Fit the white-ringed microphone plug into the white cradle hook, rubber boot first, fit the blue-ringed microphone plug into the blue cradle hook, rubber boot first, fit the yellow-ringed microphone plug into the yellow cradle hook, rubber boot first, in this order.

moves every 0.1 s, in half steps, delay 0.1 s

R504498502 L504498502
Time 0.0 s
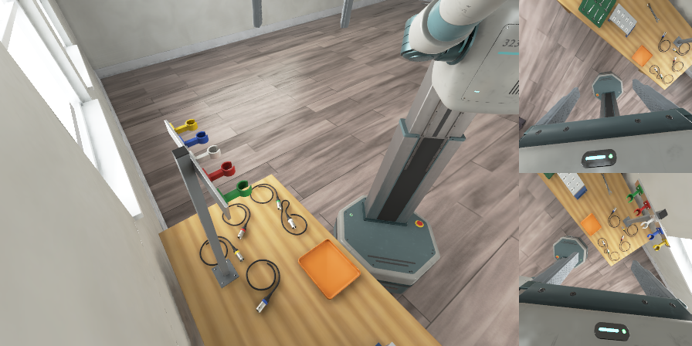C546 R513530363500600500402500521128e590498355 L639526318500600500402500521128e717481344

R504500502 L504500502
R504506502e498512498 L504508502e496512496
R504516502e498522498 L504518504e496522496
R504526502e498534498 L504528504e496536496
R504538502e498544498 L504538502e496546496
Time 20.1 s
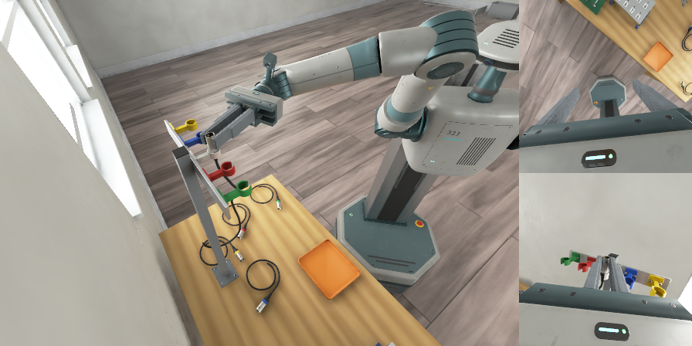C546 R470572343443500418418500557018e587547378 L639596318500600500402500521128e717551344

hold
R504494504
R508494508
R516494522
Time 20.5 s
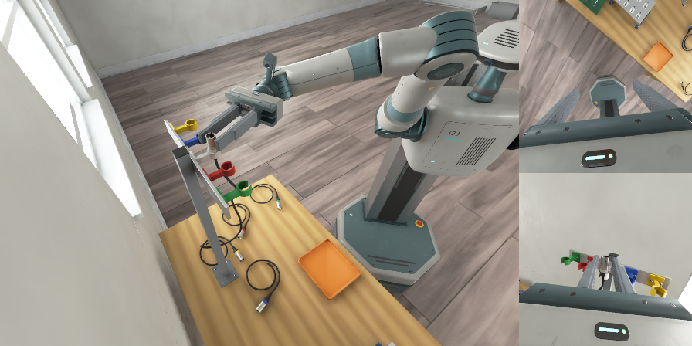C546 R470572343443500418418500557032e587547379 L639596318500600500402500520128e717551344

R526498534502500498500
R540512538512498494500
R552530532524496486500e538484510
R558556504538496478500e548496490
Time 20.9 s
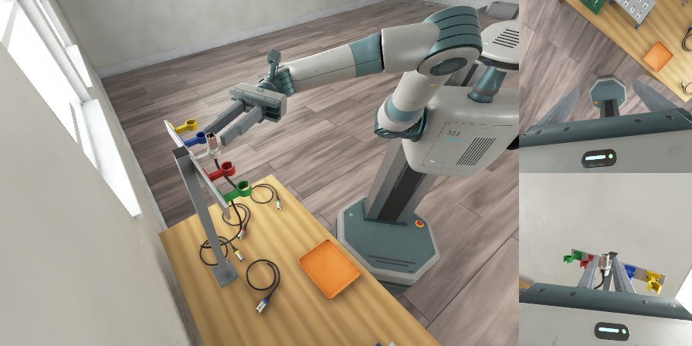C546 R474573348444504418418500557032e591544380 L639596318500600500402500521128e717551344

R556582474550496472500
R550608444556496470500
R544626428558498470503
R538636420554500472500
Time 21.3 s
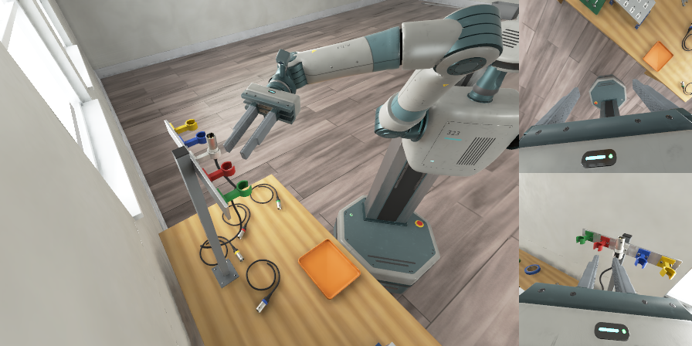C546 R482585344448530420416498554032e597546376 L639596318500600500402500520128e717551344

R532638422548502474500
R526640426544502474500
R522640430542504476500
R516642432540504474500e490584430
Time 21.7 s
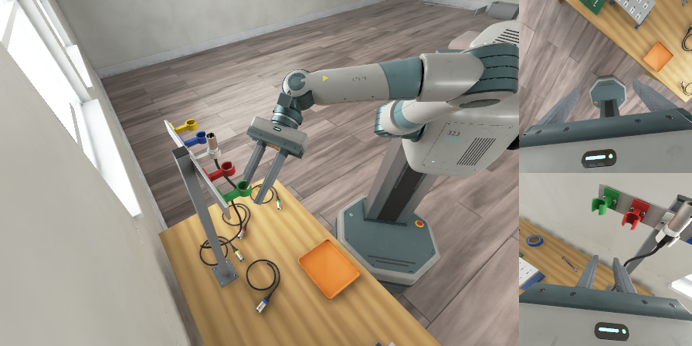C546 R488611329456562435416496554035e601561359 L639596318500600500402500521128e717551344

R512644436538506476503
R510644440536506474500
R508646446536508474500
R504646450536508472500
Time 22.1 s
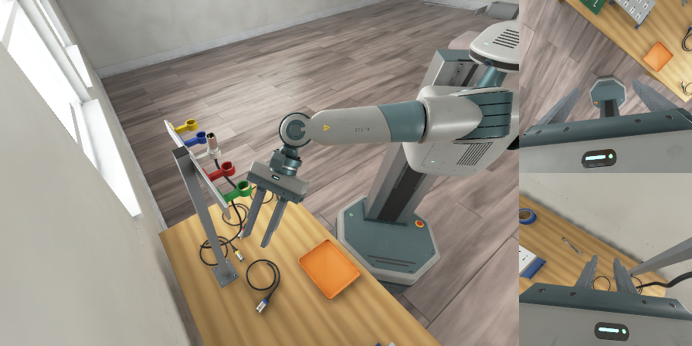C546 R489632320463579450417496555038e598571351 L639596318500600500402500521128e717551344

R502648454534510472500
R500650462534510472500
R498652468534510470500
R498652474536510468500
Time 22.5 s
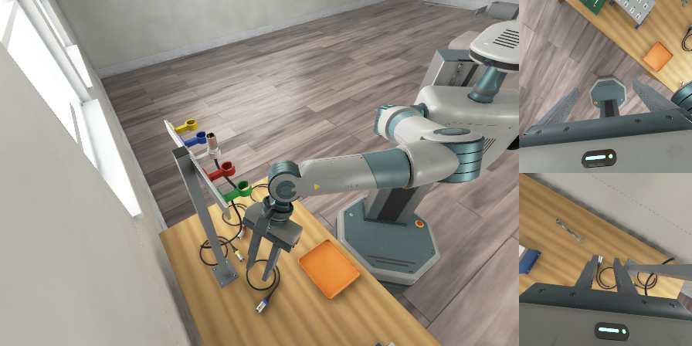C546 R489657311476592470419498559038e590589343 L639596318500600500402500521128e717551344

R498650480536510468500
R498646488536510470500
R500634494532510472500
R502610500522508478500
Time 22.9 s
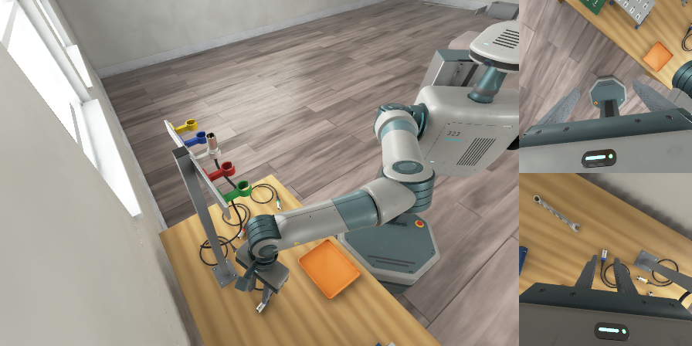C546 R488683307492599492423499564038e574609341 L639596318500600500402500521128e717551344

R504582504512504486500
R504546504
R504520502
hold
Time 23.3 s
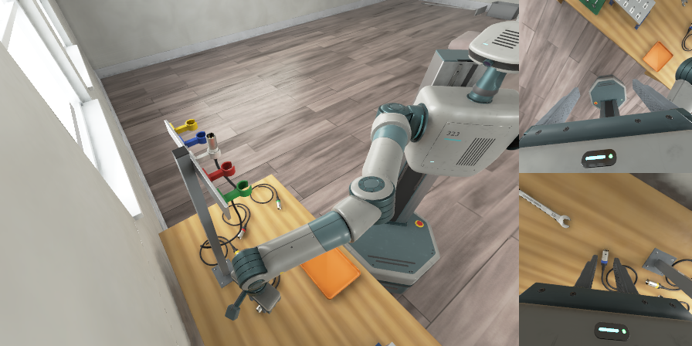C546 R488699307503600503425500566038e562622344 L639596318500600500402500521128e717551344

hold
R502498502500500500500
R502496502
hold
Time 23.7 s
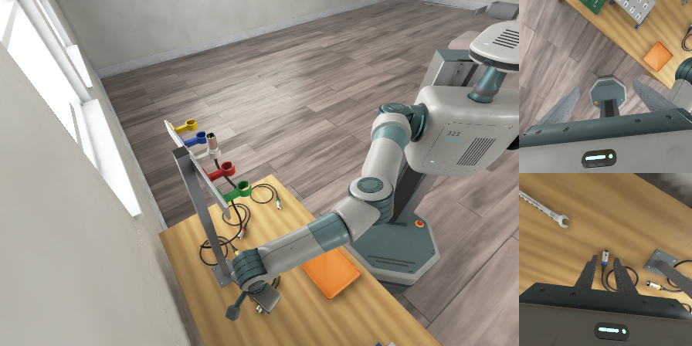C546 R488700307503600502425500566038e562623344 L639596318500600500402500521128e717551344

hold
R502514500500498500496
R502534500
R502550500
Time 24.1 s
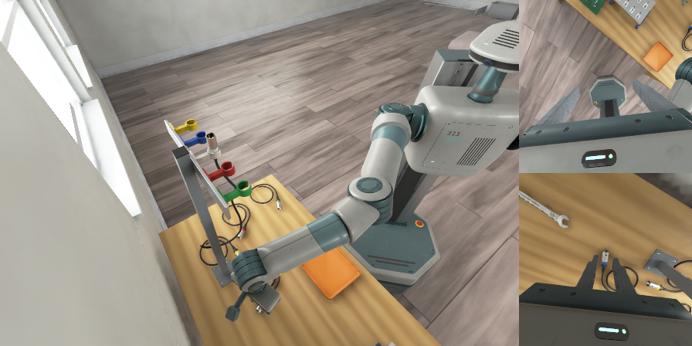C546 R488702307503600503425500566034e561625345 L639596318500600500402500521128e717551344

R504552502
R504542502500500502500
R504532502
R504516502
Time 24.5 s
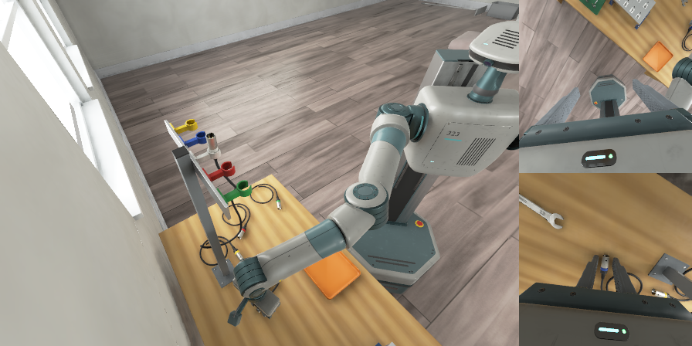C546 R488710307503600503425500566034e561629345 L639596318500600500402500521128e717551344

hold
hold
hold
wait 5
R502496504500500500466
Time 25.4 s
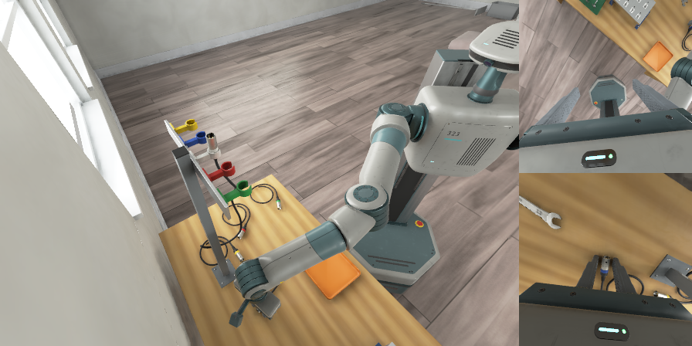C546 R488711307502600503425500566034e562630344 L639596318500600500402500520128e717551344

hold
hold
hold
R504484502
R504462502
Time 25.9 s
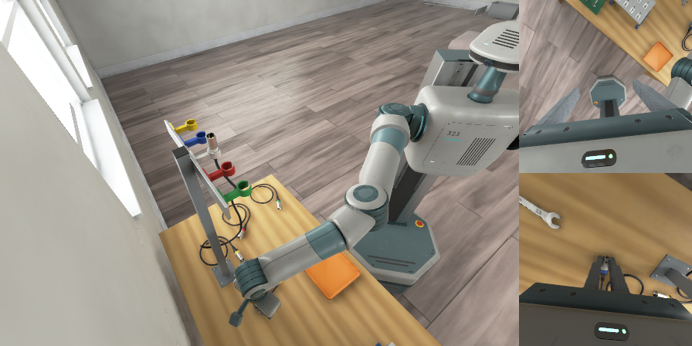C546 R488711307502600503425500566018e561630344 L639596318500600500402500521128e717551344

R502430502498500502500e508458500
R502398504492500506500e522432492
R500372508486500512500e548406488
R498356514476500520500
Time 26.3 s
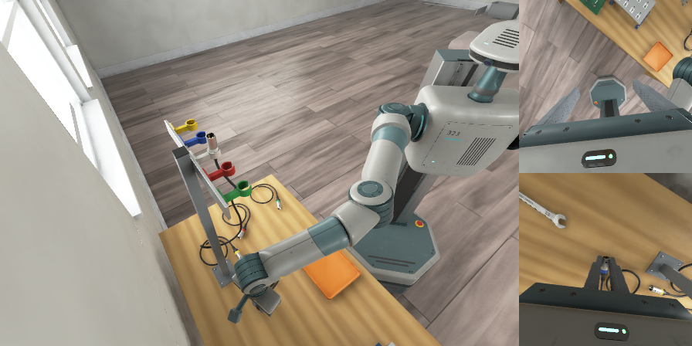C546 R488703307501600502425500566018e564624344 L639596318500600500402500521128e717550344

R498348520470502526500
R498346528466502530500
R496348538466504532500
R494348544466504532500
